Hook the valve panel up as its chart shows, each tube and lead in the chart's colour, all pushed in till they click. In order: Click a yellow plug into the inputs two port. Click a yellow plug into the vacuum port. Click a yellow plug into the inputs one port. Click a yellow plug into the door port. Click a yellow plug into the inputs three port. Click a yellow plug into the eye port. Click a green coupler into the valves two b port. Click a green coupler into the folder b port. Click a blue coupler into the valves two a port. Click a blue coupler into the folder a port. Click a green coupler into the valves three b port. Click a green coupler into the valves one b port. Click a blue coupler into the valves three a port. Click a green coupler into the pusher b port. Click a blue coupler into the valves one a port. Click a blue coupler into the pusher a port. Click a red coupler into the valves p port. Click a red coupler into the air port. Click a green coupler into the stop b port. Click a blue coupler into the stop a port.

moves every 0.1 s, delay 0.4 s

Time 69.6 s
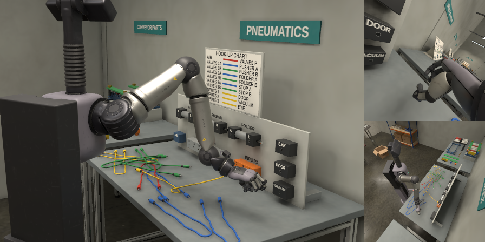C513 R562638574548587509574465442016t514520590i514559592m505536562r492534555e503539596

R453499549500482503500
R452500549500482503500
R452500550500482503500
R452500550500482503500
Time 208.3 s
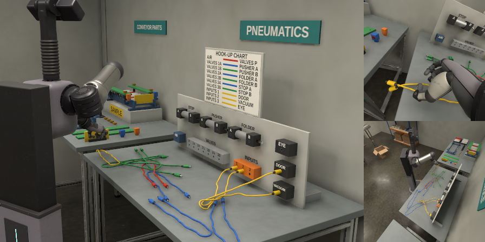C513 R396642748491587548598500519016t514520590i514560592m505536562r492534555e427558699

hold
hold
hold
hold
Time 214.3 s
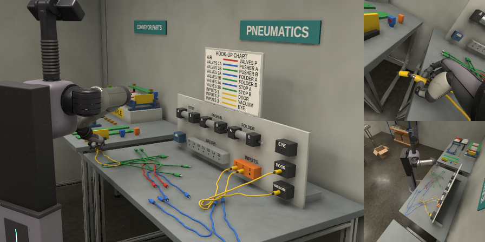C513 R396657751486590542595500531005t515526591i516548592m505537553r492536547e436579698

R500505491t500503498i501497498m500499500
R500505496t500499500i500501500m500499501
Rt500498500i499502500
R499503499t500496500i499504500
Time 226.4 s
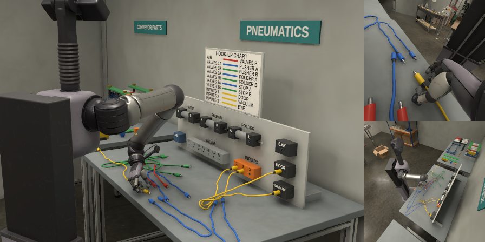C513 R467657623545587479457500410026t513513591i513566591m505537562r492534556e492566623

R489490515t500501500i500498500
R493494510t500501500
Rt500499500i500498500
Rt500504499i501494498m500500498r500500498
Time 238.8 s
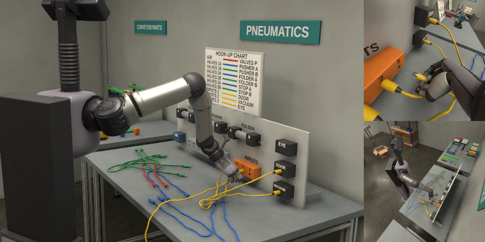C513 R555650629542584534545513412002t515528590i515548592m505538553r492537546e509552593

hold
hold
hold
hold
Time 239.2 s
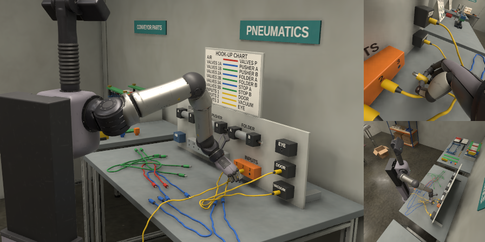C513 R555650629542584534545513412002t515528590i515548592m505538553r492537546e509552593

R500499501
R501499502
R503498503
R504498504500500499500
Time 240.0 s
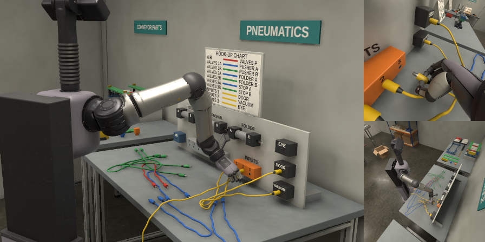C513 R556649630542584534545513412002t515528590i515548592m505538553r492537546e509552593

R505498503
R505498504501500499500
R505498504
R505499504
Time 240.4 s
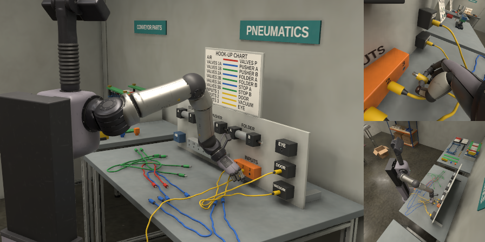C513 R558649631543584534546512412002t515528590i515548592m505538553r492537546e509553594

R505499503500500499500
R505499503
R505499503
R505499504
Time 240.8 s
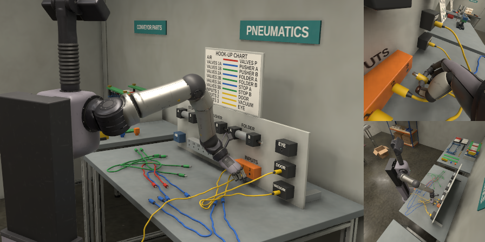C513 R560649632543583535546513412002t515528590i515548592m505538553r492537546e509554595

R505498503
R503498503
R502497502
R502496502
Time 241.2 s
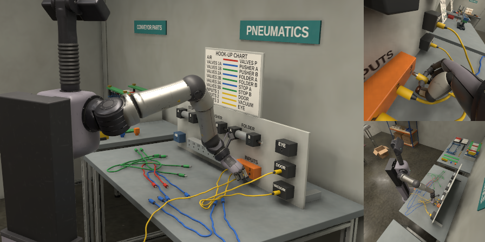C513 R562649633544583535546512412002t515528590i515548592m505538553r492537546e509555596

R503496502
R503496503
R503497503
hold
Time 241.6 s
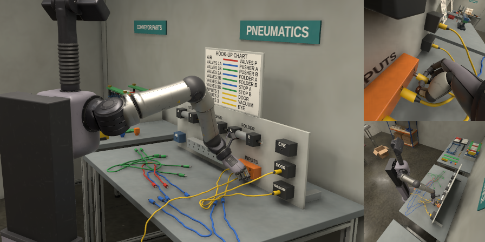C513 R563649634544583535546512412002t514528590i515548592m505538553r492537546e509555596

hold
hold
hold
hold
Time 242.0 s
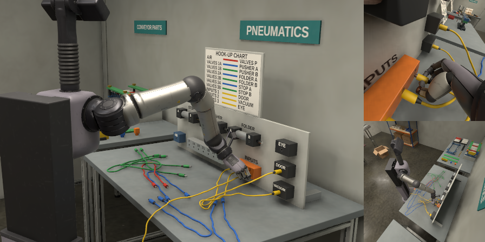C513 R564648634544583535546512412002t513528590i515549592m505538553r492537546e509556596

hold
hold
hold
hold
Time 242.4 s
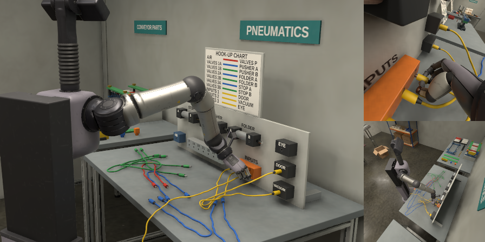C513 R564648634544583535546512412002t513528590i515549592m505538553r492537546e509556596

hold
hold
hold
hold
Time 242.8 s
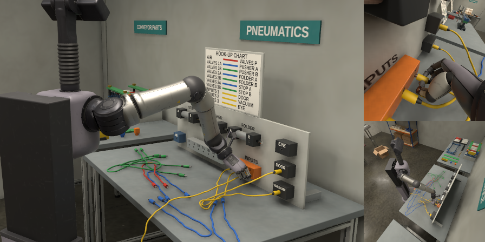C513 R564648634544583535546512412002t513528590i515549592m505538553r492537546e509556596

R503497506
R504496509
R506496511
R507496512
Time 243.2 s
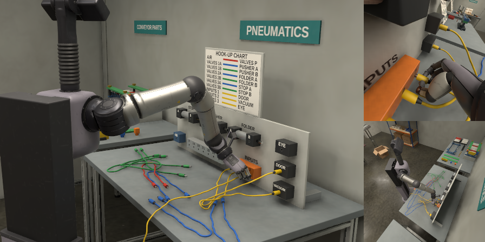C513 R564648634544583535546512412002t513528590i515549592m505538553r492537546e509556596

R508497512
R508497513
R505497512
R505498513
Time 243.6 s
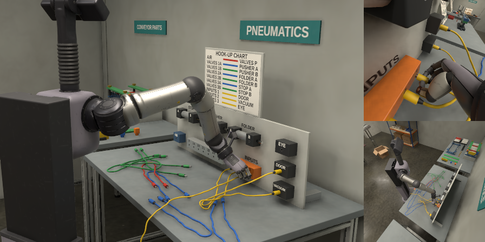C513 R565648635544583534546512412002t513529590i515549592m505538553r492537546e509557597

hold
hold
hold
hold
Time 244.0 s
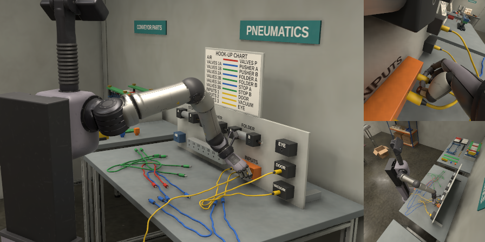C513 R566648636544583534545512412002t512529589i515550592m505538553r492537546e509557598

hold
hold
hold
hold
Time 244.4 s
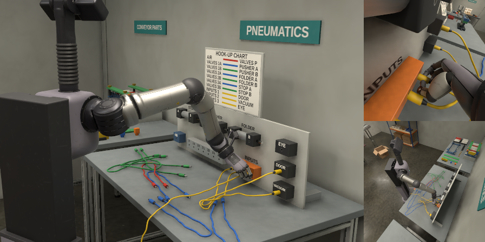C513 R566648636544583534545512412002t512530589i515550593m505538553r492537546e509558598

hold
hold
hold
hold
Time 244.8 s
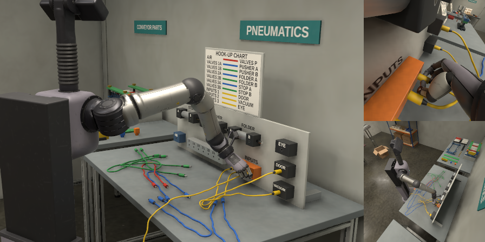C513 R566648636544583534546512412001t512530589i515550593m505538553r492537546e509558598

hold
hold
hold
hold
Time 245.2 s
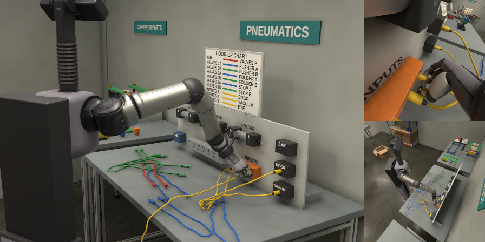C513 R566648636544583534546512412001t512530589i515550593m505538553r492537546e509558598

hold
hold
hold
hold
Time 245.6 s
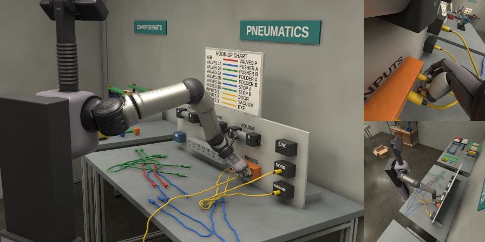C513 R566648636544583534546512412001t512530589i515550593m505538553r492537546e509558598

hold
hold
hold
hold
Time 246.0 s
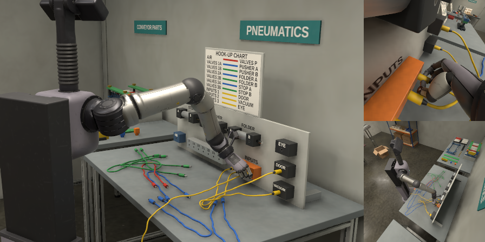C513 R566648636544583534546512412001t512530589i515550593m505538553r492537546e509558598

hold
hold
hold
hold
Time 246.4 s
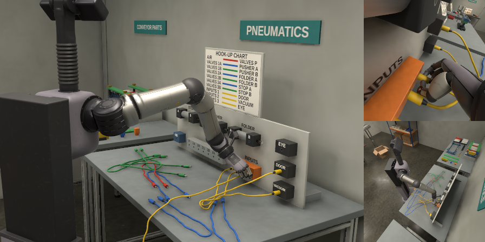C513 R566648636544583534546512412001t512530589i515550593m505538553r492537546e509558598

hold
hold
hold
hold
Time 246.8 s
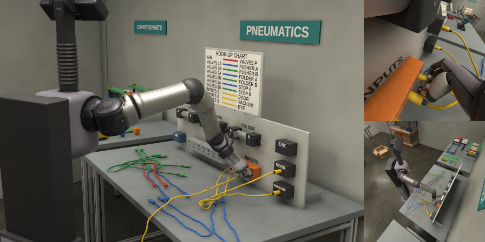C513 R566648636544583534546512412001t512530589i515550593m505538553r492537546e509558598

hold
hold
hold
hold
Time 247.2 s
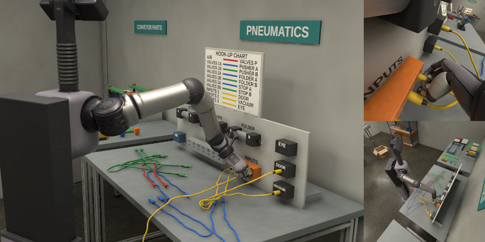C513 R566648636544583534546512412001t512530589i515550593m505538553r492537546e509558598

hold
hold
hold
hold
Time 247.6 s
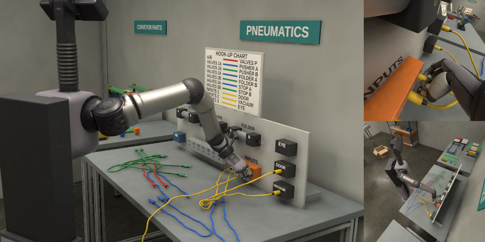C513 R566648636544583534546512412001t512530589i515550593m505538553r492537546e509558598

hold
hold
hold
hold
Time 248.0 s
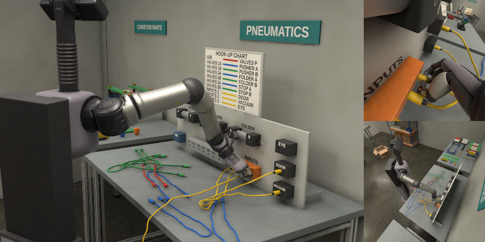C513 R566648636544583534546512412001t512530589i515550593m505538553r492537546e509558598

hold
hold
hold
hold
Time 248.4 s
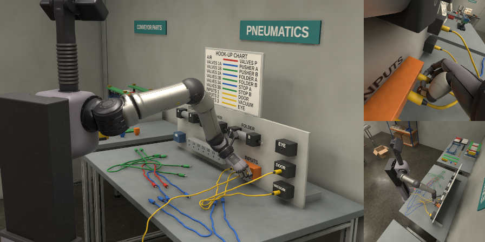C513 R566648636544583534546512412001t512530589i515550593m505538553r492537546e509558598

hold
hold
hold
hold
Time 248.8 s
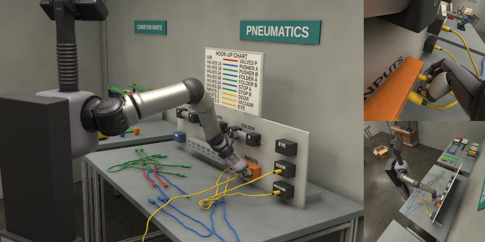C513 R566648636544583534546512412001t512530589i515550593m505538553r492537546e509558598

hold
hold
hold
hold
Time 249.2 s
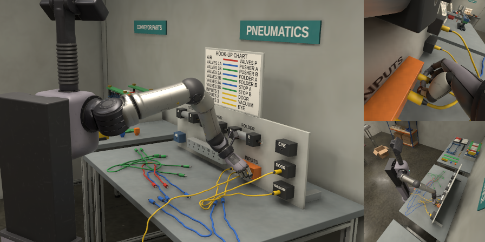C513 R566648636544583534546512412001t512530589i515550593m505538553r492537546e509558598

hold
hold
hold
hold
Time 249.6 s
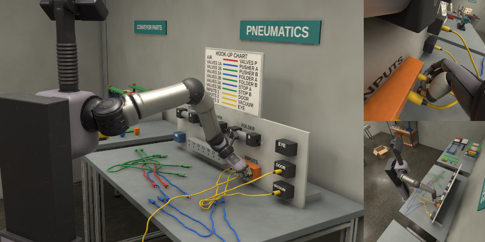C513 R566648636544583534546512412001t512530589i515550593m505538553r492537546e509558598

hold
hold
hold
hold
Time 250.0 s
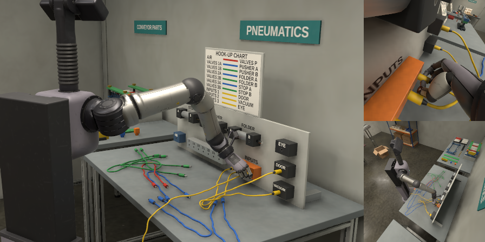C513 R566648636544583534546512412001t512530589i515550593m505538553r492537546e509558598

hold
hold
R504498511t506521486i506475481r500500501
R503498510t505515492i504481488m500500502r500499503
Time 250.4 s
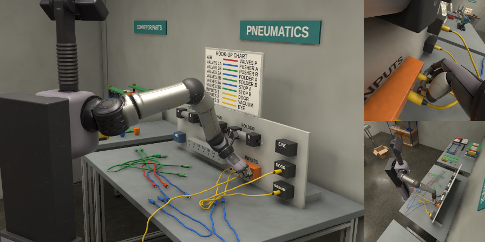C513 R566648636544583534546512412001t512530589i515550593m505538553r492537546e509558598

R502498508t503503499i501494496m500500505r500497505
R501499506t503494502i500503499m500498507r500497508
R499499503t503493502i500504499m500499507
R497499500t503492502m500500506r500500506
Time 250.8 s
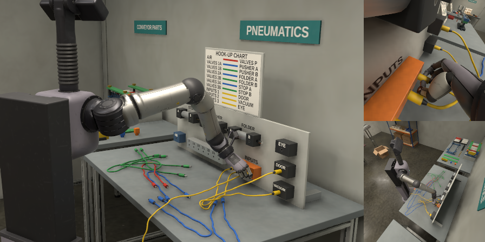C513 R566648636544583534546512412001t512530589i515550593m505538553r492537547e509557598

R494500497t501493501i500501498r500501505
R491498494t499489502i499504499m500501503
R486494491t498489500
R482488489499501500500t498491500
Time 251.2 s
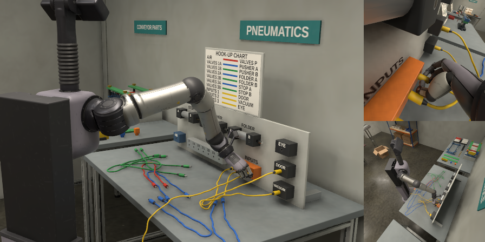C513 R566647636544583535546512412006t515528590i515556592m505536560r492533554e509556597

R478481486499502500500t498496499m500500499r500500499
R475476484499505500500t499502500r500500498
R472476484499508501500t500504500
R470479487499513502500t500504500
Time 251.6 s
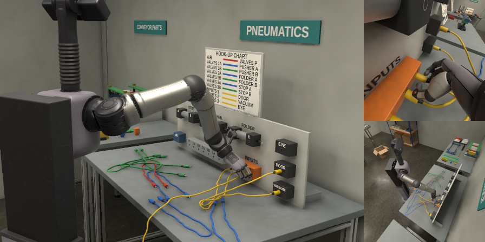C513 R563646634544583535547512412019t515517591i514559591m505537563r492534558e509553594

R469485492498517502500
R468490496498521503500
R468494500498523503500
R469496500498524503500
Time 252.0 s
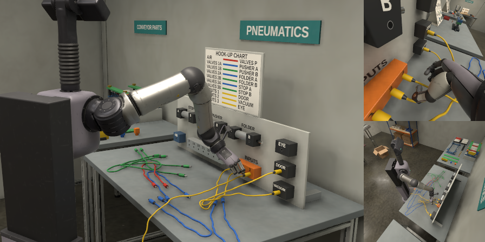C513 R555639629545583532541512410019t514517591i514560591m505537562r492534556e507545590

R469496500498524503500
R469496500498524503500
R469496500499523504500
R470496500499523504500
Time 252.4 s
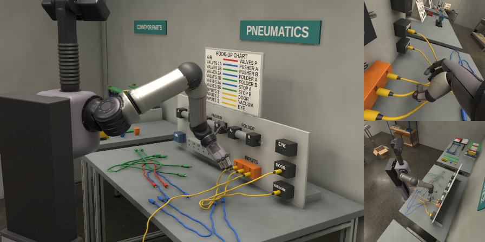C513 R544636627549585519517511402017t514519590i514560591m505537562r492534556e505544593

R470496500500524504500
R470496500500524503500
R470496499500524503500
R470496499500523504500
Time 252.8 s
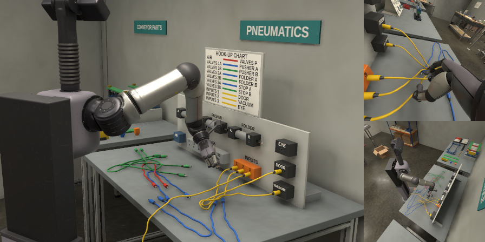C513 R534635627549587503489510401017t514519590i514560591m505537562r492534556e504545597

R471497499500524504500
R471498499500524504500
R472501500501524503500
R472503500501524503500
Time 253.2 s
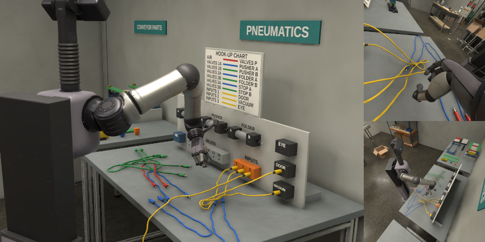C513 R524633626544589490462509408017t514519590i514560591m505537562r492534556e504546599

R473505499502524503500
R473506499502524504500
R473506499502523503500
R473506499502523503500
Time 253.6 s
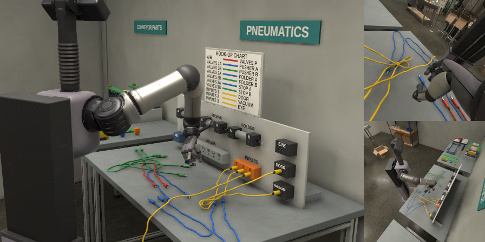C513 R514633626536591479437507423017t514519590i514560591m505537562r492534556e504547598

R473506498502524503500
R473506498502524503500
R473506498503524503500
R473506498503524502500
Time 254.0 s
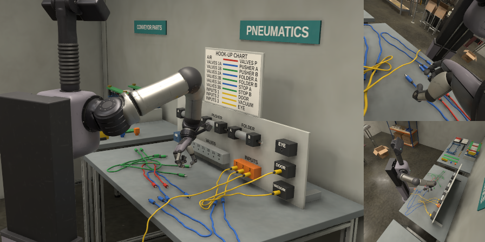C513 R505636625526593472418506443017t514519590i514560591m505537562r492534556e506549596

R473506498503524502500
R473506498503524502500e510508477
R473506498503523502500e510509474
R473506498504524501500
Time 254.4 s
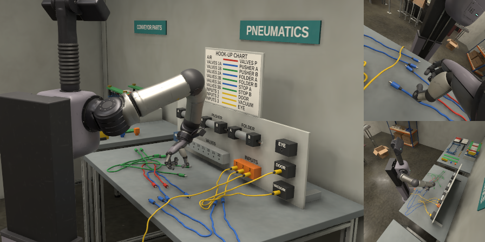C513 R496638624514594469405504468017t514519590i514560591m505537562r492534556e508550591

R473506498504523501500
R473505498504524501500e507510472
R473506498503524501500e507511472
R473506498503524501500
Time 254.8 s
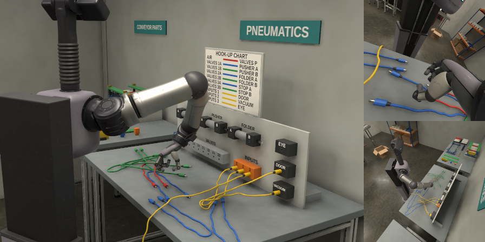C513 R486640624504595470400503496017t514519590i514560591m505537562r492534556e511552584

R473506498503523500500
R472506498504523500500
R473506498504523499500
R475505498504522500500
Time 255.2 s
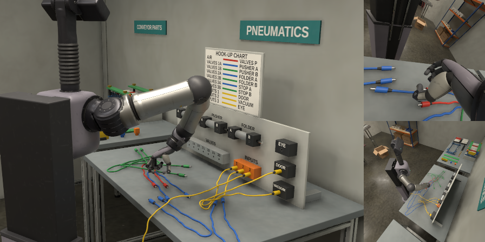C513 R477643623495596474403502525017t514519590i514560591m505537562r492534556e513554575

R480504498503517500500
R485502499502512500500
R491501499501507500500
hold
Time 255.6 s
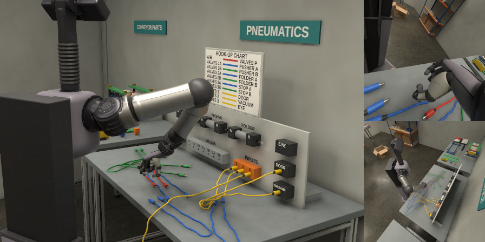C513 R468645623489597480413501550017t514519590i514560591m505537562r492534556e513554570

R498500500500501500500
hold
hold
hold
